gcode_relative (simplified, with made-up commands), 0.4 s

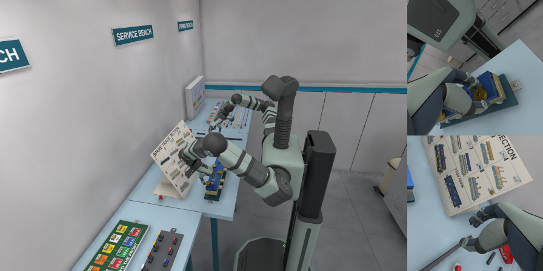R 433 -370 146, 0 0 -100, 90 43 0, 32, tips 13 17 105, 20 61 105, 5 62 105, -8 34 55. L 388 44 86, 0 0 -100, 94 35 0, 23, tips 14 -22 104, 20 -57 106, 6 -57 106, -8 -36 47. Base. Camera 143 886 842, 25 -84 -48, -97 -25 -6

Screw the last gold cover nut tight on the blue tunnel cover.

T1 G91 G1 X0.0 Y0.0 Z0.0 A0.0 B0.0 C0.0 S32.0
T2 G91 G1 X0.1 Y0.2 Z0.0 A0.1 B-0.1 C49.1 S31.1
T2 M100 (thumb) -0.7 2.1 0.0
T2 M100 (index) 0.2 -5.4 -0.8
T2 M100 (middle) 0.0 -2.9 -0.4
T2 M100 (ring) 0.0 1.8 7.3
